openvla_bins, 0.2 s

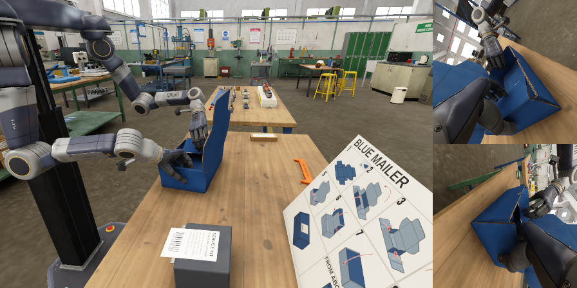R -108 119 752, 61 76 22, 18 -40 90, 3, tips 14 31 124, 20 50 125, 4 49 122, -13 49 119, -27 49 109. L -63 9 925, 31 93 18, 19 -25 95, 62, tips 13 -5 125, 21 -78 125, 4 -86 125, -12 -80 122, -28 -82 109. Base. Camera 1262, 0 -91 -41

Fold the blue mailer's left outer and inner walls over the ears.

128 128 128 128 128 128 0 128 128 128 128 128 128 128 128 128 128 128 128 128 128 128 128 132 129 141 131 121 119 128 125 128 128 130 128 128 129 128 128 129 128 128 129 128 128 128 128
